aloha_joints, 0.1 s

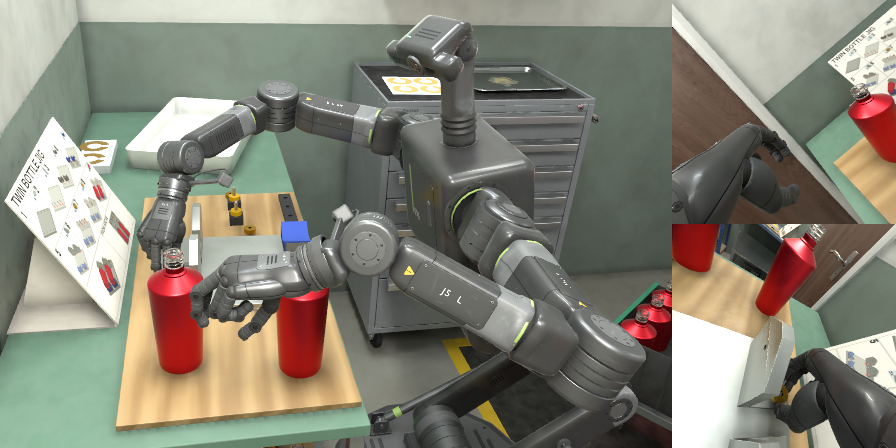R joints 108 29 -103 78 113 -48 -24, 601 -56 51, 0 1 -100, 42 91 0, 19, tips 10 29 124, 24 64 125, 6 61 125, -10 43 56, -22 42 51. L joints 119 89 -85 114 82 -53 20, 513 397 238, 42 -8 -91, -89 15 -42, 40, tips 15 -19 124, 24 -75 126, 7 -74 125, -10 -40 66, -21 -39 59. Torso joints 175. Base. Camera 536 1123 762, -19 -87 -46, -98 19 5
[2.083, 1.561, -1.481, 1.993, 1.429, -0.918, 0.350, 0.42, 0.015, -0.019, 0.124, 0.024, -0.075, 0.126, 0.007, -0.074, 0.125, -0.010, -0.040, 0.066, -0.021, -0.039, 0.059, 1.883, 0.514, -1.793, 1.367, 1.976, -0.835, -0.424, 0.20, 0.010, 0.029, 0.124, 0.024, 0.064, 0.125, 0.006, 0.061, 0.125, -0.010, 0.043, 0.056, -0.022, 0.042, 0.051, 0.175, 0.000, 0.000, 0.000]

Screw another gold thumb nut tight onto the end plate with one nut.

[2.083, 1.561, -1.481, 1.994, 1.429, -0.918, 0.350, 0.42, 0.015, -0.019, 0.124, 0.024, -0.075, 0.125, 0.007, -0.074, 0.125, -0.010, -0.040, 0.065, -0.021, -0.039, 0.060, 1.889, 0.515, -1.793, 1.371, 1.975, -0.839, -0.416, 0.21, 0.010, 0.028, 0.124, 0.023, 0.066, 0.125, 0.006, 0.062, 0.124, -0.010, 0.043, 0.055, -0.022, 0.042, 0.051, 0.175, 0.000, 0.000, 0.000]
